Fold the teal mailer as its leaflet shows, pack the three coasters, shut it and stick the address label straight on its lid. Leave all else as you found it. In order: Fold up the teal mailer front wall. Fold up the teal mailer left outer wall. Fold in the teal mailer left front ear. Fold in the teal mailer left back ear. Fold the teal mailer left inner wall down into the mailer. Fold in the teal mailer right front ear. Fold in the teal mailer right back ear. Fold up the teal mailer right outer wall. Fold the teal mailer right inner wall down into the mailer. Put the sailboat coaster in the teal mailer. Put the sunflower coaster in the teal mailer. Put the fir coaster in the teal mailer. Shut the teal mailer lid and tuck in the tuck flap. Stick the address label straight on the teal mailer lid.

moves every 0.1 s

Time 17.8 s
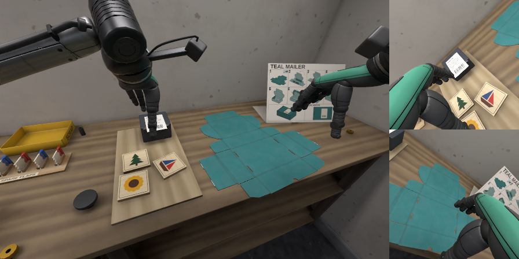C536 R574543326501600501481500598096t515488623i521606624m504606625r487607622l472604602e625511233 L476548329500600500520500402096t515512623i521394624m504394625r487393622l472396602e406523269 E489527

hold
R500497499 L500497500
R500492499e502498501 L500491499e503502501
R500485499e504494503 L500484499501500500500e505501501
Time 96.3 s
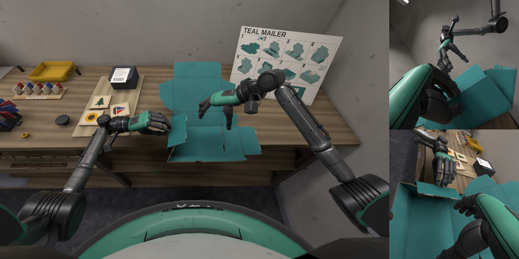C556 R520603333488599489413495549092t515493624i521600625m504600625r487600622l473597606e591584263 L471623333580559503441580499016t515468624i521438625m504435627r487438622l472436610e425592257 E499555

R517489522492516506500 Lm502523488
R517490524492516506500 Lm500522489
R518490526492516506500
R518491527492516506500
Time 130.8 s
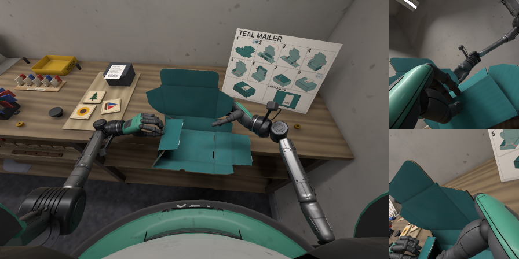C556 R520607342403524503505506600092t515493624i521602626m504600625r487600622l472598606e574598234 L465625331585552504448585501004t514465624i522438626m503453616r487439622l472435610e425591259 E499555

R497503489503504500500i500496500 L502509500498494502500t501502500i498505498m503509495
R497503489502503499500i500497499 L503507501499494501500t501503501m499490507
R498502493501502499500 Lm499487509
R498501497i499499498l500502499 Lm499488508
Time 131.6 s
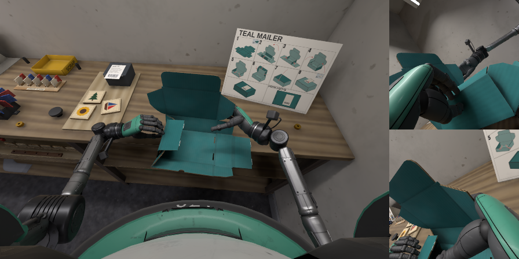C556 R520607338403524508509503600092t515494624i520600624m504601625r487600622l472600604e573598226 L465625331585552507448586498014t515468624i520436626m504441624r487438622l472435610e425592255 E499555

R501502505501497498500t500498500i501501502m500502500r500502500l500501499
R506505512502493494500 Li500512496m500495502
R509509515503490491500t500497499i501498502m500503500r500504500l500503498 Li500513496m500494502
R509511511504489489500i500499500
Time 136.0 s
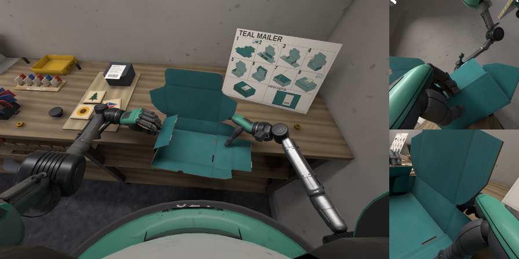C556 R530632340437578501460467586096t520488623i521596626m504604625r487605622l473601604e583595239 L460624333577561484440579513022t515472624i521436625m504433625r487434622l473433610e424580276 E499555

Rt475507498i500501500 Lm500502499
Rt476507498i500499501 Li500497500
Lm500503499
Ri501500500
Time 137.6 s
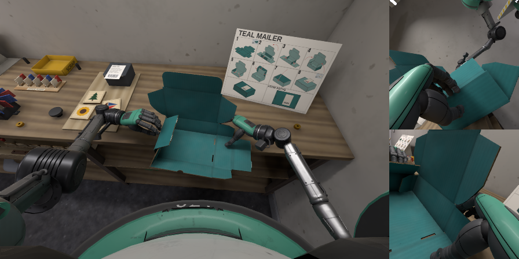C556 R531631338442580512456457579089t526494625i520599626m504598625r488597622l472597606e583595234 L460625333578561483441580514024t515472624i522434626m504431626r487434622l473433610e424579278 E499555

R491511491516498497500t492531502i500491502m500493500 L501505502m500512497
R490511491517496497500t492538500i500484503m500490500l500499500 Lm500512497
R490510494514497498500m500493500r500499500 Li499500500m500513496
Rt496515495i502485500m500490499r500496500l500496502
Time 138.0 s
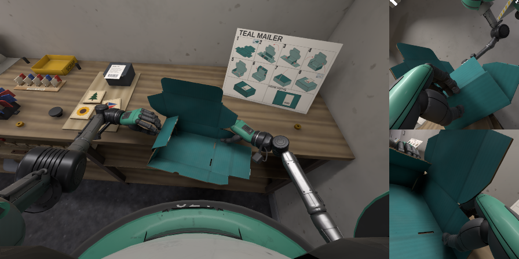C556 R530634335445580523451447569042t519530625i520586629m504589625r488596622l473596606e580596228 L460625333578560483441580514023t515472624i521436625m504431626r487434622l473433610e425579278 E499555

Rt498510494i501482495m500483498r500490500l500492503 Lm500514496
Rt498501497i501489496m500487499r500486500l500487503 Lm501515495
Rt498502499i501491497m500485500r500484500l500484502 Li500498500
Rt498498501i501499500m500492501r500483500l500484500 Li500497500m501515495
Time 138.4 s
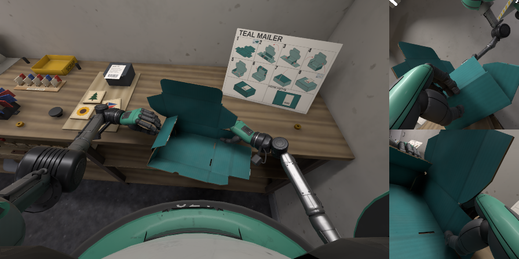C556 R529634335444580524451446568022t518533622i520570625m504570625r488579622l473580610e579596228 L460624333578560483441580514022t515472624i521437625m504432626r487434622l473433610e425579278 E499555

Rt498496501i501501500r500485500l500486500
Rr500489500l500490500 Li500496501m500515495
Ri500501500l500494500 Lm500516495
R499503501t499497501 Li501495501
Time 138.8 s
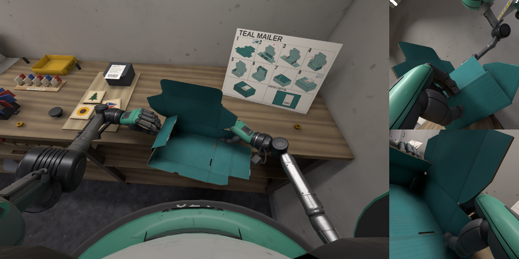C556 R529634335444580524451445568025t517530623i521572625m504567625r488566622l473568609e579596228 L460624333578560483441580514022t515472624i521437625m504433625r487434622l473433610e425579278 E499555

R499507501
R499509501t499497501 Lm500517495
R499511500 Li500494502
R498510501 L502504500
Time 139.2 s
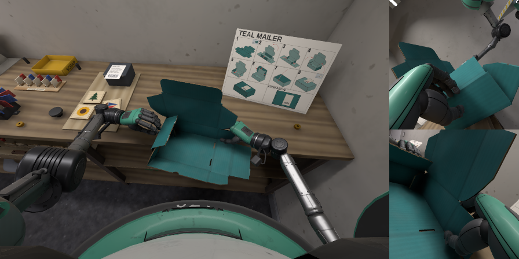C556 R529635335445580524451445568021t518534622i521573625m504567625r488565622l473567609e579596229 L460624334578560484441580514021t515472624i521437625m504434626r487434622l473433610e425578278 E499555

Rt497493502 L502502500m500516494
L502500501499501502500i501492502m501516494
Rm500501500 L502498501499502501500i501490502
L503497502499504501500i501490502m501513494
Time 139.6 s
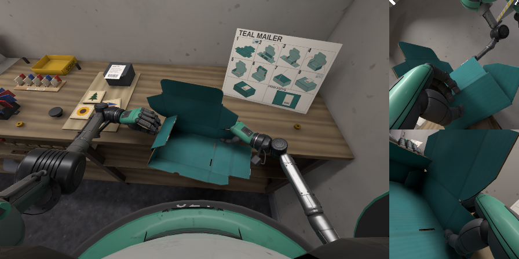C556 R529635335445580524451445568020t519535622i521573625m504568625r488565622l473567609e579596228 L460623333577561481441579515014t515472624i521436625m505449621r487434622l473433610e424579277 E499555

Rt496490502 L504495502500505500500m500493503
L505497502500504500500i500492502m499487505
R497507500 L505501502m500487505
Rt496490503 L504504502m500493502
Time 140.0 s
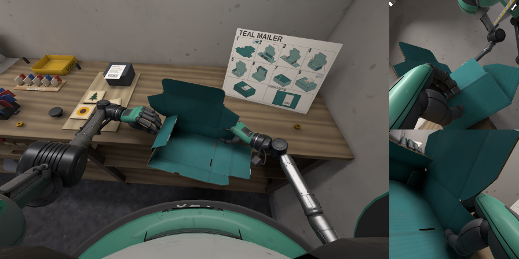C556 R530636335444579524451445568020t519535621i521573625m504568625r488565622l473567609e578596228 L461622333576561478441579517020t515472624i521436625m504437625r487434622l473433610e426577280 E499555

L504505501
L504506501i500491501
L504506502m500498500
L505506502
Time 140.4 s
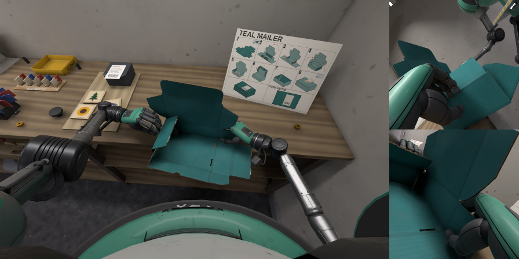C556 R530636335445580524451445568020t518535621i521573625m504568625r488565622l473567609e579596228 L461624333576561478442579517021t515472624i521435625m504436625r487434622l473433610e427575283 E499555

L505506502
L505507502
L506507501e512478521
Le511482517
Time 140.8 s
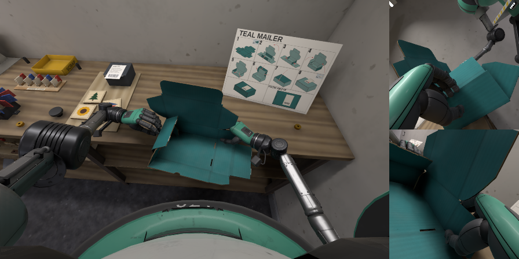C556 R530636335445580524451445568020t518535621i521573625m504568625r488565622l473567609e579596228 L460625333577560478442580517023t515472624i521433625m504434625r487434622l473433610e429569288 E499555

L507506501i499495502
Lm499499501e504500502
L507506501500500502500i500496502e504499502
Lm500501500e504499502
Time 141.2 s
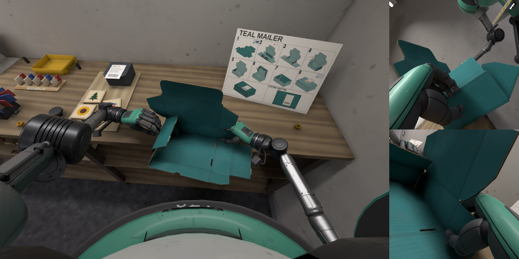C556 R530636335445580524451445568020t518535621i521573625m504568625r488565622l473567609e579596228 L460625333576561478442580517024t515472624i521432626m503434626r487434622l473433610e430567290 E499555

Li500497501
hold
Li500497500
L508508504500497501500e494524481
